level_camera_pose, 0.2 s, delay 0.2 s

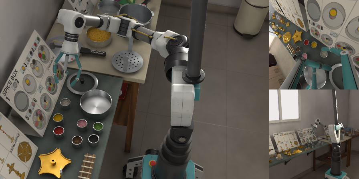R -219 1301 1137, -14 84 -53, 6 54 84, 74, tips 0 53 155, 33 19 199, -33 19 199. Camera 1479, 6 76 65, 100 -8 0
R445825534486584447506554584074t500500500i500500500m500500500

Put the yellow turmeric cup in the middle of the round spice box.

R439840512487593466533536587073
